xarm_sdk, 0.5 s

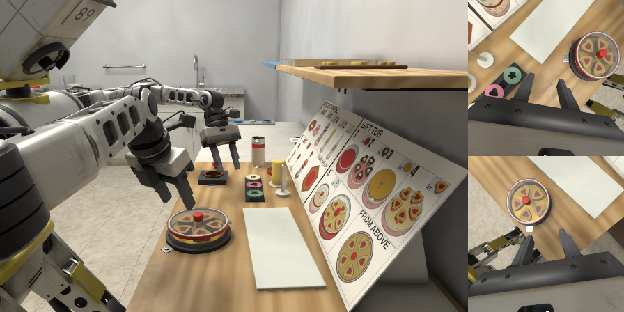R 351 -92 161, 24 35 -91, 82 -58 0, 50. L 467 214 120, 22 -45 -87, -89 -45 0, 46. Base. Camera 424 -673 424, 6 95 -29, 100 -7 0
right.set_servo_cartesian([350.8, -92.4, 161.2, -179.8, -24.9, 54.8])
right.set_gripper_position(388)
left.set_servo_cartesian([466.6, 213.7, 120.0, 180.0, -30.0, -63.2])
left.set_gripper_position(356)
base.move(0.0, 0.0, 0.0)

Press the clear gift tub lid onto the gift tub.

finish()
